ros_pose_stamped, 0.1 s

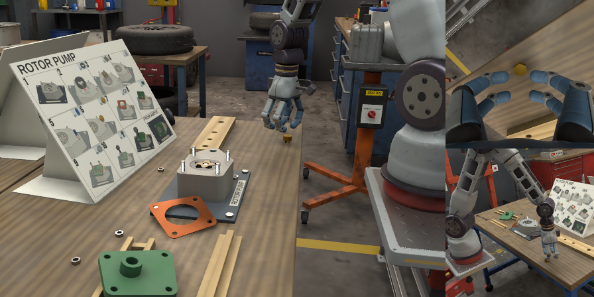R 599 -330 34, 1 0 -100, 49 87 0, 31, tips 18 -24 131, 18 23 131, -18 23 130, -18 -23 130. Base. Camera 554 849 405, 16 -92 -34, -98 -18 1
pose: {position: {x: 0.5991, y: -0.3302, z: 0.0338}, orientation: {x: 0.255, y: 0.967, z: 0.000, w: 0.007}}
gripper: {position: 0.0307}
thumb: {thumb_x: 0.0184, thumb_y: -0.0235, thumb_z: 0.1307}
index: {index_x: 0.0184, index_y: 0.0232, index_z: 0.1306}
middle: {middle_x: -0.0184, middle_y: 0.0227, middle_z: 0.1304}
ring: {ring_x: -0.0184, ring_y: -0.0229, ring_z: 0.1305}
base: {forward: 0.0000, left: 0.0000, turn_left: 0.000}

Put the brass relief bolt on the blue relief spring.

pose: {position: {x: 0.6008, y: -0.3258, z: 0.0172}, orientation: {x: 0.194, y: 0.981, z: -0.001, w: 0.002}}
gripper: {position: 0.0306}
thumb: {thumb_x: 0.0184, thumb_y: -0.0233, thumb_z: 0.1306}
index: {index_x: 0.0184, index_y: 0.0231, index_z: 0.1306}
middle: {middle_x: -0.0184, middle_y: 0.0221, middle_z: 0.1304}
ring: {ring_x: -0.0184, ring_y: -0.0228, ring_z: 0.1305}
